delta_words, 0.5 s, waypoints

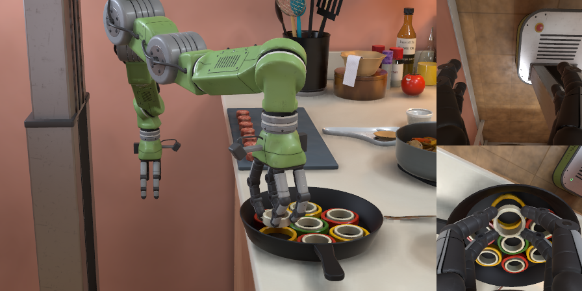R 101 484 1111, 0 100 0, -47 0 88, 30, tips 18 -23 146, 18 23 146, -18 24 146, -18 -24 146. L -201 777 1986, 0 100 0, 4 0 -100, 126, tips 18 74 147, 18 -74 147, -18 -74 147, -18 74 147. Base. Camera 1455, 0 31 95, 100 0 0

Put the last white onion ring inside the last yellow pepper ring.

R right 1 down 22 near 1 tipaway 0 close 15t500505499i500493498m500492498r500508498 L right 0 B500500500
